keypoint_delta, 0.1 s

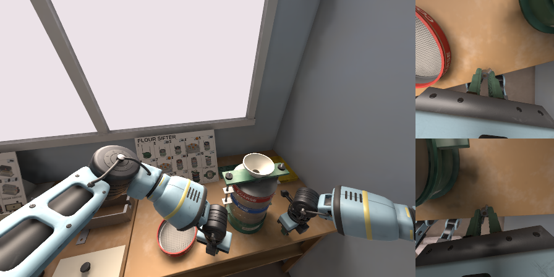R 325 657 277, 0 100 1, 93 0 37, 16. L 22 655 212, 0 100 0, 95 0 -32, 16. Base. Camera 695, 0 57 82, 100 0 0

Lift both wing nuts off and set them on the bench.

R501519497515500506485500494 L501521498485500507515500497 B500500500
